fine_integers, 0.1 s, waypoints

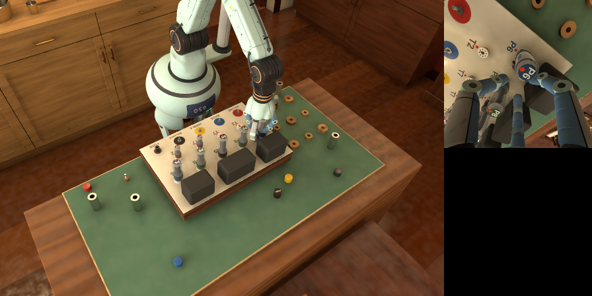R 433 -15 138, -1 0 -100, 100 8 -1, 40, tips 0 -28 147, 25 14 147, -24 14 147. Base. Camera 1014 -583 999, -52 38 -77, 57 82 3
43310,-1537,13820,-21294,-23001,84,4006,0,-2802,14686,2451,1392,14650,-2419,1386,14666,0,0,0

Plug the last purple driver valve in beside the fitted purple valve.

43327,-1553,13356,-21157,-23162,58,4013,0,-2811,14685,2464,1391,14645,-2423,1399,14661,-42,1,1
